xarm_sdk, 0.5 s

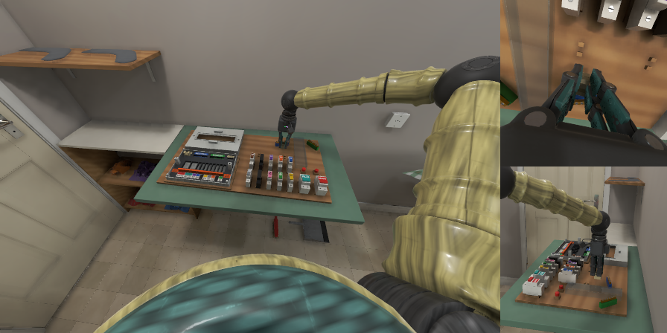R 782 -338 77, 0 0 -100, 43 90 0, 15. Base. Head -12 46. Camera 129 -18 628, 68 -14 -72, -21 -98 0
arm.set_servo_cartesian([782.2, -337.9, 76.5, 179.9, 0.1, 154.4])
arm.set_gripper_position(114)
base.move(0.0, 0.0, 0.0)
head.move(-12.0, 46.0)

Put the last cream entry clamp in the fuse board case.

arm.set_servo_cartesian([780.0, -271.3, 94.4, 180.0, 0.1, 135.1])
arm.set_gripper_position(2)
base.move(0.1, 0.0, 0.0)
